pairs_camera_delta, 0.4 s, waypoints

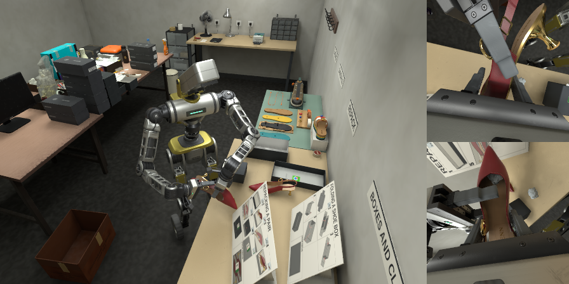R -18 230 1314, 87 -4 50, -34 69 64, 54. L 12 250 1309, -36 69 63, 28 -56 78, 55. Base. Camera 1141, -1 -81 -59

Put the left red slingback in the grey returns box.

R: position x=+0 y=+0 z=+0 rotation rx=+0.0 ry=+0.1 rz=-0.2 grip=-11 | L: position x=+0 y=+0 z=+0 rotation rx=+0.1 ry=+0.1 rz=+0.0 grip=-54 | base forward=+0 left=+0 turn_left=+0.0
